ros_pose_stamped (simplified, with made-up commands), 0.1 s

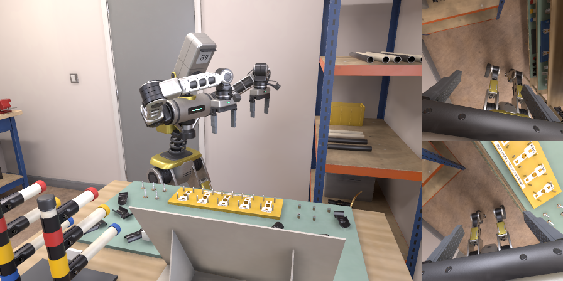R 386 -119 261, 0 0 -100, 0 -100 0, 110. L 354 196 265, 0 0 -100, 0 -100 0, 110. Base. Camera 1173 -1070 582, -64 71 -29, 75 67 -2
right_pose: {position: {x: 0.3860, y: -0.1186, z: 0.2613}, orientation: {x: -1.000, y: 0.000, z: 0.000, w: 0.000}}
right_gripper: {position: 0.1100}
left_pose: {position: {x: 0.3540, y: 0.1956, z: 0.2647}, orientation: {x: -1.000, y: -0.001, z: 0.001, w: 0.000}}
left_gripper: {position: 0.1100}
base: {forward: 0.0000, left: 0.0000, turn_left: 0.000}

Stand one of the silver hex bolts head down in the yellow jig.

right_pose: {position: {x: 0.3861, y: -0.1183, z: 0.2612}, orientation: {x: -1.000, y: 0.000, z: 0.000, w: 0.000}}
left_pose: {position: {x: 0.3537, y: 0.1956, z: 0.2649}, orientation: {x: -1.000, y: -0.001, z: 0.000, w: 0.000}}
base: {forward: 0.0271, left: -0.0008, turn_left: -0.069}
